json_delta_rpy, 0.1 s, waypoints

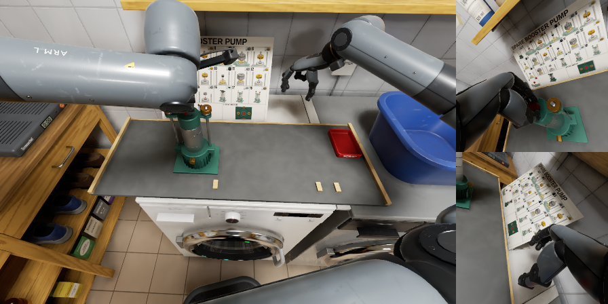R 623 -356 165, 0 -1 -100, 81 58 -1, 67, tips 16 5 124, 27 88 125, 6 89 125, -13 41 67. L 527 1 239, 0 0 -100, -98 -20 0, 17, tips 17 -29 123, 25 -62 125, 6 -63 124, -13 -40 59. Base. Head -12 52. Camera 124 -16 547, 61 -13 -78, -21 -98 0

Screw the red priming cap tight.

{"right": {"position": {"x": -0.2, "y": 0.0, "z": 0.5}, "rotation": {"roll": -0.3, "pitch": -0.1, "yaw": -0.1}, "grip": 0.71, "thumb": {"thumb_x": 0.1, "thumb_y": -0.5, "thumb_z": 0.0}, "index": {"index_x": 0.4, "index_y": 0.4, "index_z": 0.0}, "middle": {"middle_x": 0.0, "middle_y": 0.2, "middle_z": 0.0}, "ring": {"ring_x": -0.1, "ring_y": -0.3, "ring_z": -0.4}}, "left": {"position": {"x": -0.3, "y": 0.2, "z": 0.2}, "rotation": {"roll": -0.1, "pitch": 0.0, "yaw": -32.1}, "grip": 0.03, "thumb": {"thumb_x": 1.7, "thumb_y": -16.0, "thumb_z": -4.4}, "index": {"index_x": -1.0, "index_y": 10.0, "index_z": -3.0}, "middle": {"middle_x": 0.0, "middle_y": 7.7, "middle_z": -2.9}, "ring": {"ring_x": 0.1, "ring_y": 0.0, "ring_z": -0.4}}, "base": {"forward": 0.2, "left": -0.1, "turn_left": 0.0}, "head": {"pan": -0.7, "tilt": -0.3}}
